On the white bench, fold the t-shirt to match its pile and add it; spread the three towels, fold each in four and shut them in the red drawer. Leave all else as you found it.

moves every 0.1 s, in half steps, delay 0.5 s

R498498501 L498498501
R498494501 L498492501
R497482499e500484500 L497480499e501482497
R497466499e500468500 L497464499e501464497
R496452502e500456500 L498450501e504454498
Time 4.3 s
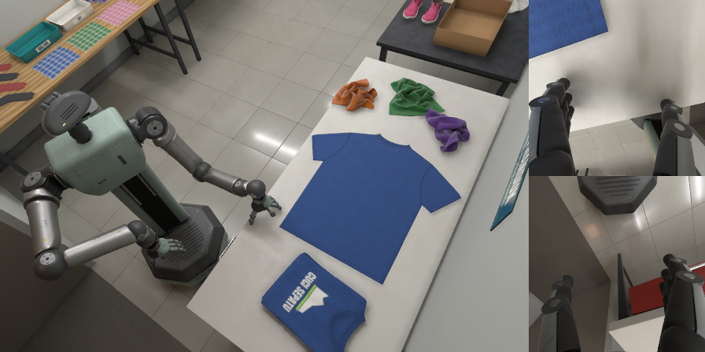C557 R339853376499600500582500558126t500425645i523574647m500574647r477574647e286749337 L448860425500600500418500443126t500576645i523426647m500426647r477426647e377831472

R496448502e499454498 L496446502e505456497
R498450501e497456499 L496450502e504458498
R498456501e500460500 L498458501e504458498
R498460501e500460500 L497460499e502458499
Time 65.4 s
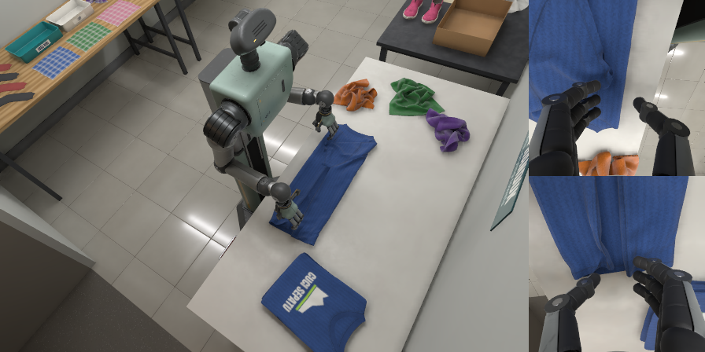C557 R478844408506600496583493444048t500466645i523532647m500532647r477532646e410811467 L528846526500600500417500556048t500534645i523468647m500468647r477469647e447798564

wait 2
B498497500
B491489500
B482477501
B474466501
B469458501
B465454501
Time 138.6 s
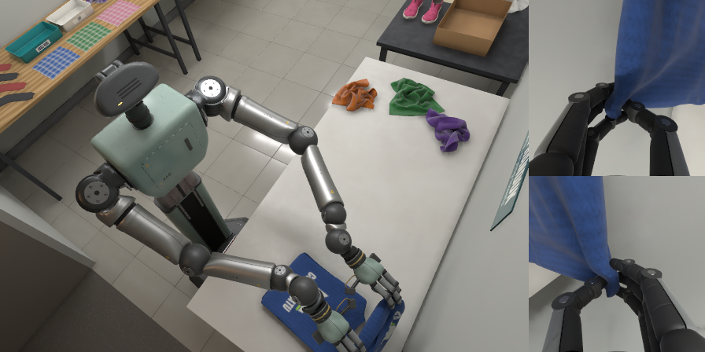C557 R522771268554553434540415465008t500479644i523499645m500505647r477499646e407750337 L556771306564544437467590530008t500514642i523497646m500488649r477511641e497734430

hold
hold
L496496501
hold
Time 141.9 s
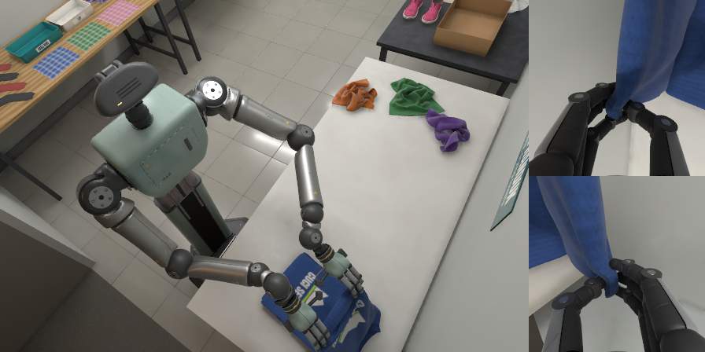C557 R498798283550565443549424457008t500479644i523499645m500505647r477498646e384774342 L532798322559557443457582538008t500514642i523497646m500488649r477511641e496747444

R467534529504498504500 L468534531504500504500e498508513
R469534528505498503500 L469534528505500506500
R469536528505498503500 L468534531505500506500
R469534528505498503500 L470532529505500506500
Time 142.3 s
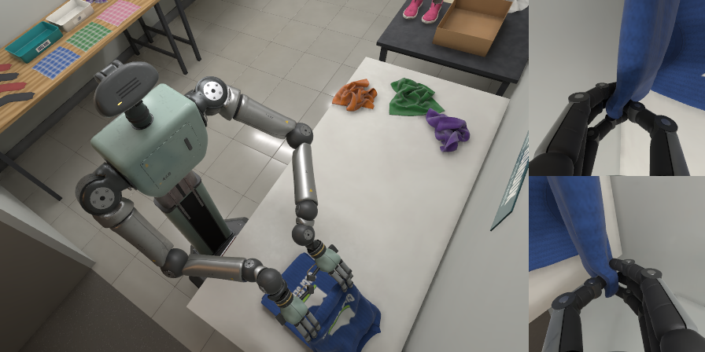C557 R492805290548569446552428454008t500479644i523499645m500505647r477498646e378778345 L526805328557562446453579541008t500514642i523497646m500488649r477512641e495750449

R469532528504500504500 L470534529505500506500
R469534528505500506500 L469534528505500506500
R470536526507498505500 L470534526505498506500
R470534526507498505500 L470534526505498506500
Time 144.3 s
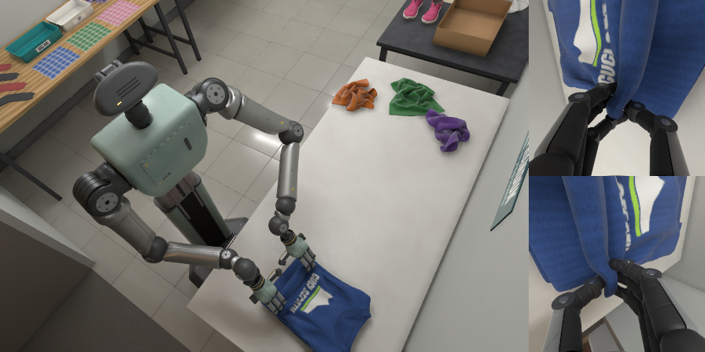C557 R462842318539584463563446444008t500479644i523498645m500504647r477498645e353790363 L496842357544580460440559553008t500514642i523497646m500489648r477512641e487762462

R485512510503500503500 L485512513504500502500
hold
hold
L497506503
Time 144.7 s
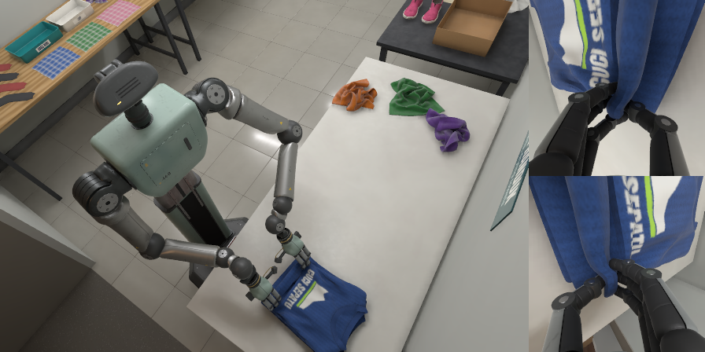C557 R457847323538586467565450443008t500478644i523498645m500504647r477498645e349790366 L491847362542583463438556555008t500515643i523496646m500489648r477512641e485764464

hold
hold
hold
hold
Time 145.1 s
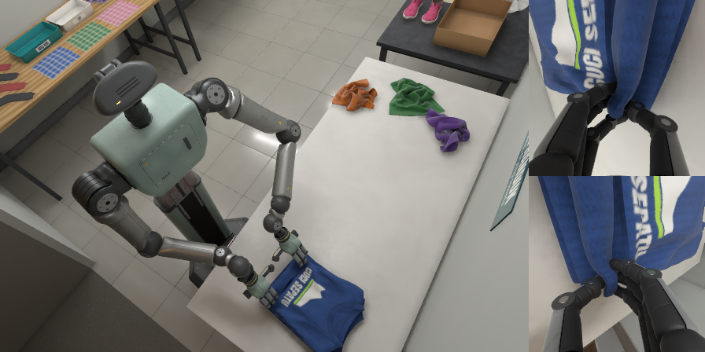C557 R455849325537587468565451442008t500478644i523499645m500504647r477498645e348790367 L489848363541583463437555555009t500515643i523495646m500488648r477512641e485764464

R500502497t500518493i500496497m500491495r500495497 L500504500t500486494i500508496m500514494r500494502
R503500495t500504498i500513501m500508500r500514501 L503502497t500501499i500491500m500498498r500481505
R505498493t500489501i500525502m500521501r500531502 L504500496t500518502i500478501m500483499r500460507
R505496493t500484501i500530502m500525500r500535501 L506498495500500500500t500522502i500472500m500477498r500459504
R506494495t500482501i500526500m500524499r500529499 L506494495t500524502i500474500m500477499r500465501
R503492497i500519500m500517499r500515499 L503494497t500522501i500484499m500485499r500481499
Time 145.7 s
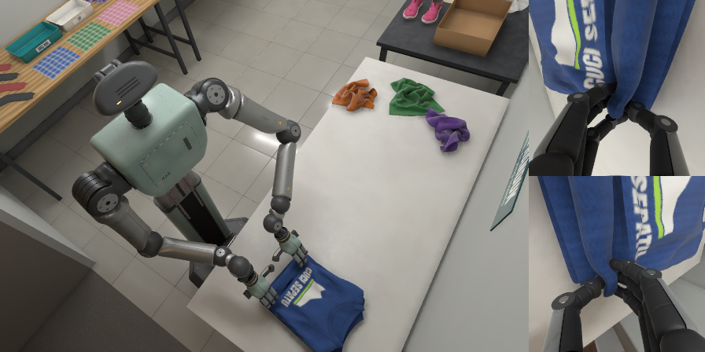C557 R456849324537587468565451442009t500478644i523499645m500505646r477499645e348790367 L490848363541584463437555555009t500515643i523495646m500488648r477510641e485764464

R501492499t500495500i500510500m500509500 L499496499t500520501i500493500m500495500r500492500
R500494500t500499500 L497498500t500518500i500499500r500499500
R500496500i500501500 L497500500m500502500
R500496500t500501500 L499500501t500513500
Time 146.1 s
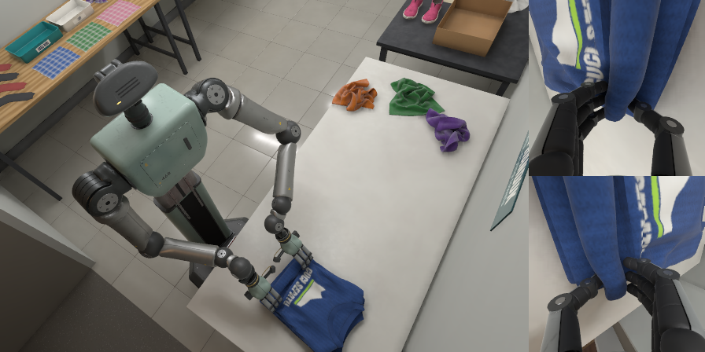C557 R457848323536587468566451442042t500467645i523526647m500527647r477530647e350790366 L491848362541584464437555555041t500527644i523471647m500469647r477471647e485764464

R500496500 L497500503t500511501
R499496501
R496496504501500501500 L493500504503500503500
R490496506 L488500508505500503500t500507501
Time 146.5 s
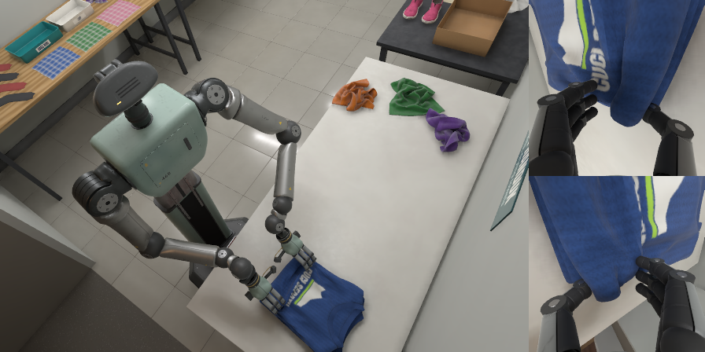C557 R457847323537587468566451442056t500462645i523536647m500536647r477536646e350790366 L491847361541584464437555555058t500539644i523464647m500464647r477464646e485764464

R485496513503500503500 L482500513507500505500t500506501e494506500
R478496520503500503500 L478500520505500506500t500504501
R473498524503500503500 L473500524507500507500t500502501
R470498526503500503500 L470496524507500507500t500496500
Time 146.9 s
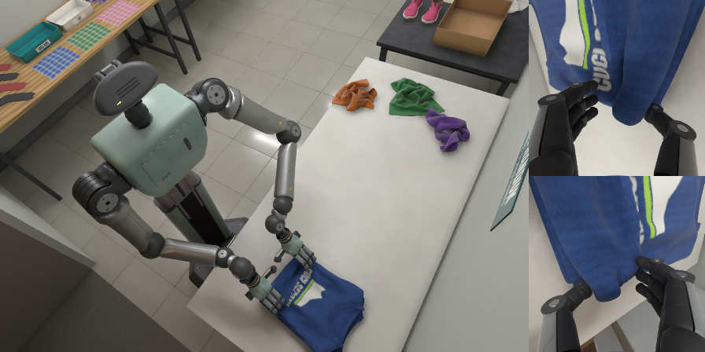C557 R457847323536588468566452442056t500462645i523535647m500536647r477536646e350790366 L491846362540584464436554555060t500542644i523464647m500464647r477464646e484765464

R469496525503500503500 L469494525505500506500t500492500
R466496522504500504500 L471496528507500505500
R468496521504500504500 L473496529507500505500
R466496522505500506500 L473494529505500506500t500497500
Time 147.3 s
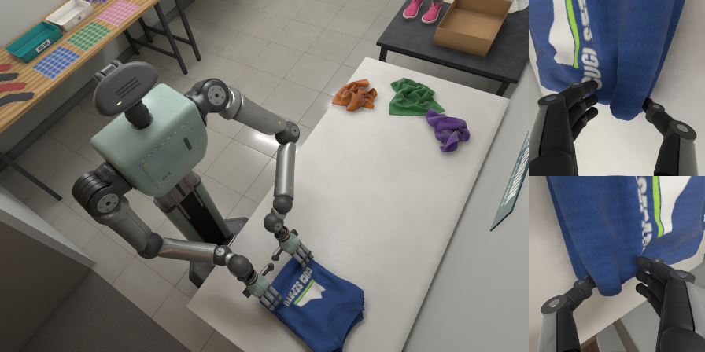C557 R452846328534589470567455441056t500462645i523535647m500536647r477536646e347790366 L486846366535588469434547558064t500546645i523464647m500464647r477464646e482767466

R466492522505500506500 L475492535505500506500e489508518
R465492523505500506500 L475492541505500506500e487508519
R463492522505500506500 L476490542505500506500e486508520
R465490520505500506500 L478488541505500506500
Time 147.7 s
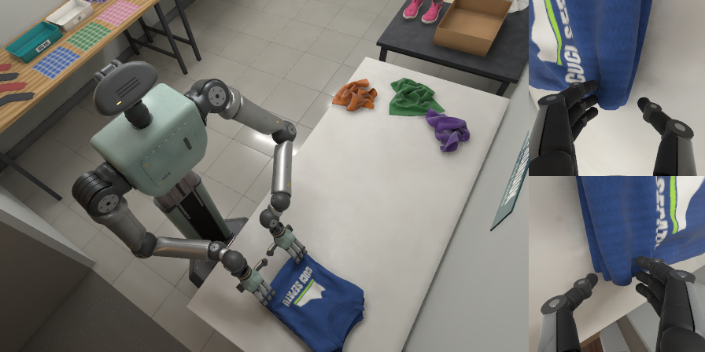C557 R445846333531591473568459440056t500462645i523535647m500536647r477536646e341790367 L480846372532591473432542560057t500539645i523464647m500464647r477464646e479769469

R471486518505500506500 L483486539505500506500
R471482515505500506500 L489484539507500507500
R472476511505500506500 L492478539507500507500
R473472508505500506500 L492472539507500505500e503498500
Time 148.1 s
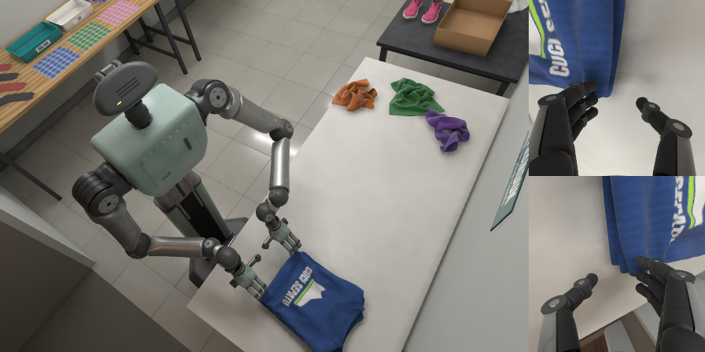C557 R438844337527593476570464439056t500462645i523535647m500536647r477536646e335790366 L475844380528593476430537562056t500538645i523464647m500464647r477464646e476771474

R473464505505500506500 L495466539505500503500e540470491
R474458504505500506500 L500458540507500505500e583432483
R476456500504500507500 L506456543508498506500e599406482
R477456499504500504500 L509456543507498505500e586404488
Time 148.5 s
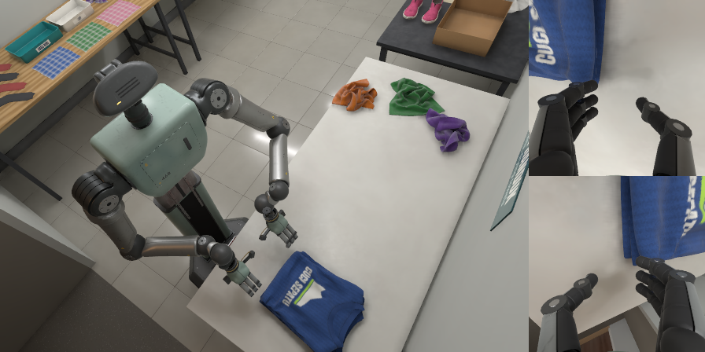C557 R432840340523595480572470437056t500462645i523535647m500536647r477536646e331789364 L472840390522595480429530563056t500538645i523464647m500464647r477464646e473773478

R486470499503500503500 L504472529504500504500e547442496
L499488514503500503500e517478498
hold
hold
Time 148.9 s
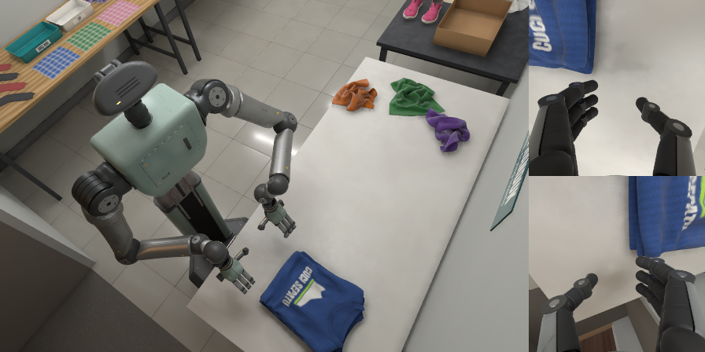C557 R426831341518597483573475436056t500462645i523535647m500536647r477536646e329788359 L473831398520597483428526564056t500538645i523464647m500464647r477464646e487760476

hold
hold
R499500501 L499500499
R501500501
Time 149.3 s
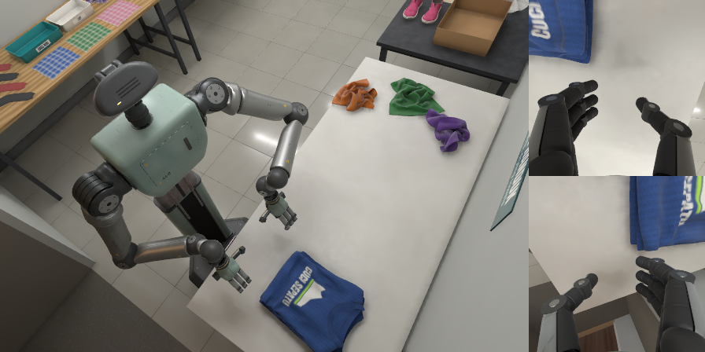C557 R425829341518597484573476436056t500462645i523535647m500536647r477536646e329787357 L473829401518597484427524564056t500538645i523464647m500464647r477464646e493753476

hold
hold
hold
B500501500
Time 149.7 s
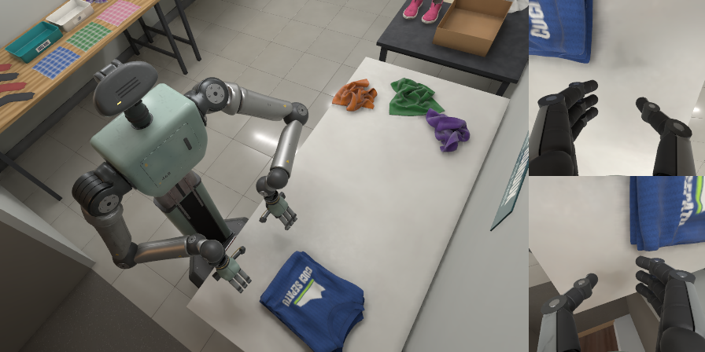C557 R425829341518597484573476436056t500462645i523535647m500536647r477536646e329787357 L473829401518597485427524564056t500538645i523464647m500464647r477464646e493753476

B499505500
B498510501
B497515502
B496519502
B495524502
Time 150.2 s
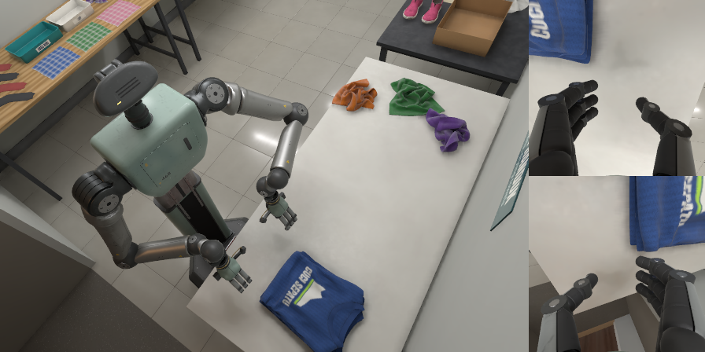C557 R426829341518597484573476436056t500462645i523535647m500536647r477536646e329788357 L473829401518597485427524564056t500538645i523464647m500464647r477464646e493753476

B494529502
B493533503
B492538504
B491543504
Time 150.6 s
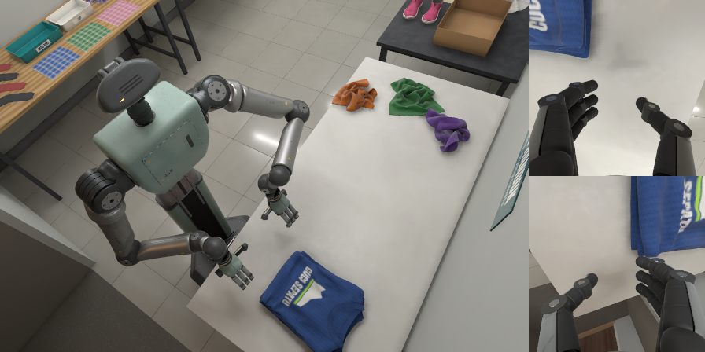C557 R429829346518597484573476436056t500462645i523535647m500536647r477536646e332788362 L476829406518597485427524564056t500538645i523464647m500464647r477464646e496753481

B491546504
B490550505
B489553505
B488556505
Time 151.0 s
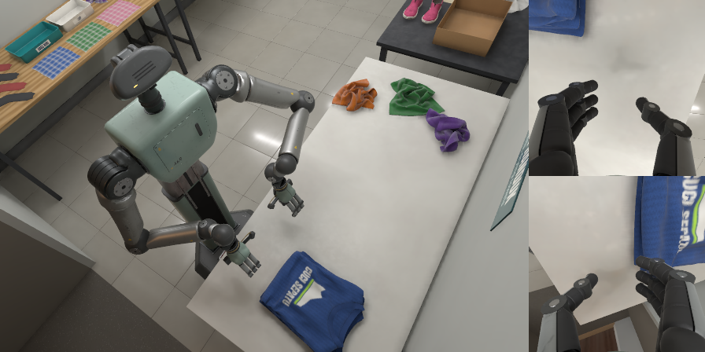C557 R437829359518597485574476437056t500462645i523535647m500536647r477536646e340788374 L483829419518597485426524563056t500538645i523464647m500464647r477464646e503753495

B488558505
B487563506
B487566506
B486567506
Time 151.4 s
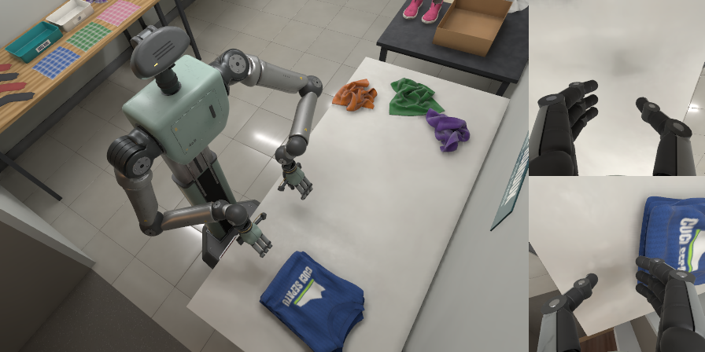C557 R450829382518597485575476438056t500462645i523535647m500536647r477536646e352788393 L496829443518597485425524562056t500538645i523464647m500464647r477464646e513753516

B486567506
B485570507
B486571507
B485572507
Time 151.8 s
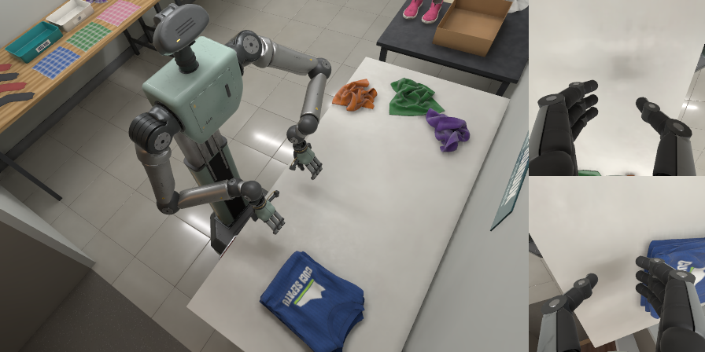C557 R463829404518597485576476439056t500462645i523535647m500536647r477536646e366788416 L508829466519597486424524561056t500538645i523464647m500464647r477464646e525753542

B485571506
B485571506
B485572506
B485572507
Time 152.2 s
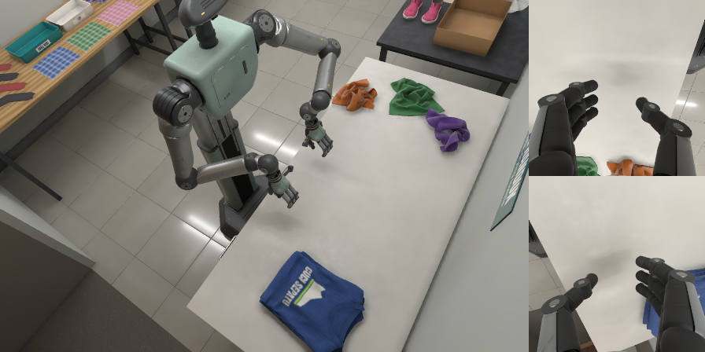C557 R479829433519597486577476441056t500462645i523535647m500536647r477536646e382788443 L523829496519597486423524560056t500538645i523464647m500464647r477464646e538753572

B486570507
B487567506
B486567506
B486564506
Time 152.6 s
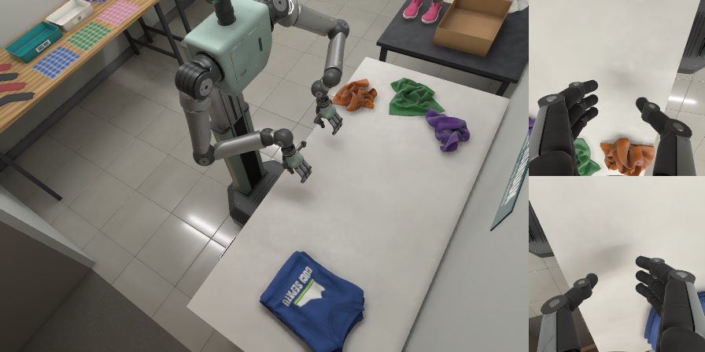C557 R494829463519597486578476442056t500462645i523535647m500536647r477536646e397788471 L537829526519597486422524558056t500538645i523464647m500464647r477464646e551753603

B487561506
B488561506
B489556505
B489554505
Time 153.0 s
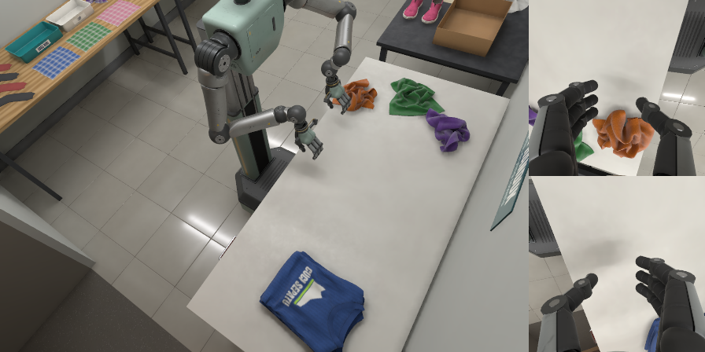C557 R509829492519597486579476444056t500462645i523535647m500536647r477536646e412788498 L551829557519597487421524557056t500538645i523464647m500464647r477464646e563753633

B489550504
B490546504
B492541504
B493537504
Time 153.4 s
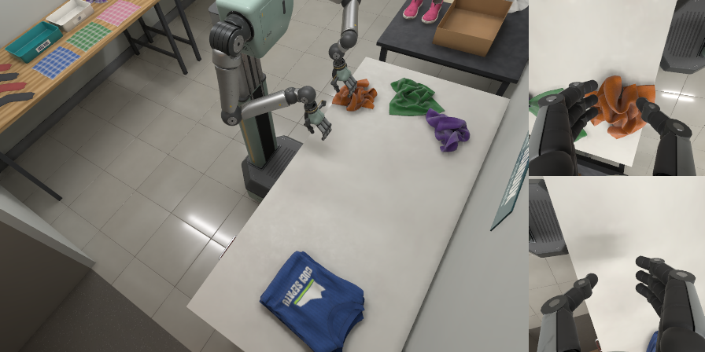C557 R521829518519597486580476445056t500462645i523535647m500536647r477536646e424788522 L561829583520597487420524555056t500538645i523464647m500464647r477464646e572753659

B493533503
B494529502
B495524502
B496519502
